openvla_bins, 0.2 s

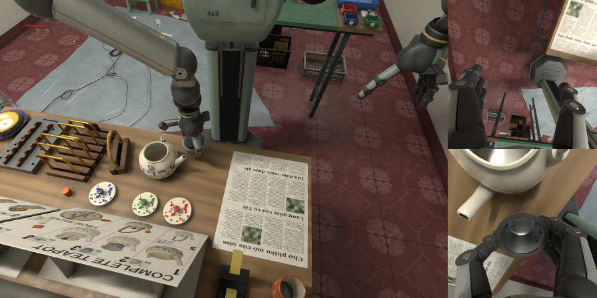R -99 -20 798, 0 57 82, -34 -77 54, 65, tips 0 -44 144, 23 33 146, 0 39 146, -23 30 146. L 435 -140 606, 0 57 82, -100 -4 3, 126, tips 0 76 145, 23 -74 147, 0 -74 147, -23 -74 147. Base. Camera 1506, 0 -57 -82

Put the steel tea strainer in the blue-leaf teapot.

127 109 111 128 124 122 103 128 128 128 128 128 128 128 128 128 128 128 128 128 128 128 128 128 128 255 128 128 128 128 128 128 128 128 128 128 128 128 128 128 128
